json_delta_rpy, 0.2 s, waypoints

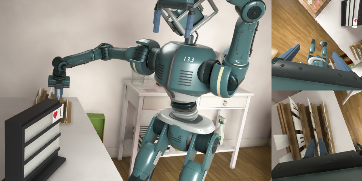R 234 -633 94, -22 -26 -94, -76 66 0, 15. L 399 120 556, 0 0 -100, 0 -100 0, 110. Base. Camera 1288 646 637, -78 -56 -28, -61 79 11

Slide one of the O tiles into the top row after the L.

{"right": {"position": {"x": 0.2, "y": -0.7, "z": -6.0}, "rotation": {"roll": 0.5, "pitch": 0.1, "yaw": -0.1}}, "left": {"position": {"x": -0.1, "y": 0.2, "z": -0.2}}, "base": {"forward": 0.4, "left": 0.1, "turn_left": 0.0}}
